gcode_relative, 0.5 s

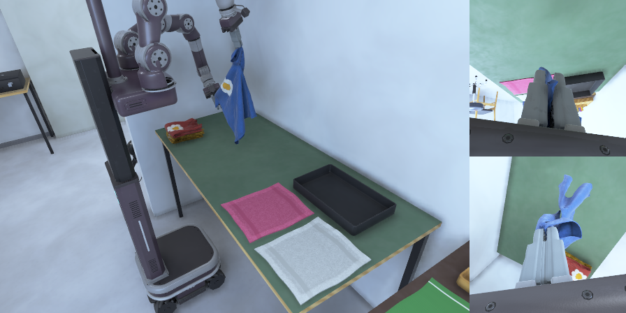R 444 -137 1385, 29 8 -95, -84 -46 -30, 2. L 453 133 1016, 3 -64 -77, 94 -25 24, 9. Base. Camera -218 -1280 1629, 40 76 -52, 86 -50 -7

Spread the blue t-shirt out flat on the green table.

T1 G91 G1 X8.1 Y-41.2 Z-31.0 A3.1 B2.5 C-6.2 S0.0
T2 G91 G1 X8.8 Y32.1 Z38.5 A2.2 B-7.0 C5.6 S5.4
